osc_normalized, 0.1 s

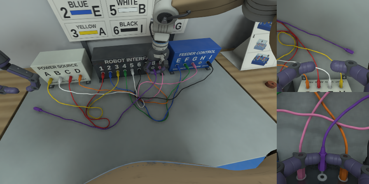R 482 -166 40, 0 0 -100, 2 100 0, 6, tips 0 -11 130, 0 11 131. L 342 273 174, 0 0 -100, 0 100 0, 22, tips 0 20 130, 0 -19 131. Base. Camera 109 -12 414, 59 -11 -80, -18 -98 0

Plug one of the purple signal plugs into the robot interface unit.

[0.022, 0.001, 0.001, 0.000, 0.000, 0.000, 1.00, 0.000, 0.000, 0.000, 0.000, 0.000, 0.000, 0.000, 0.000, 0.000, 0.000, 0.000, 0.000, 0.64, 0.000, 0.000, 0.000, 0.000, 0.000, 0.000, 0.000, 0.000, 0.000]
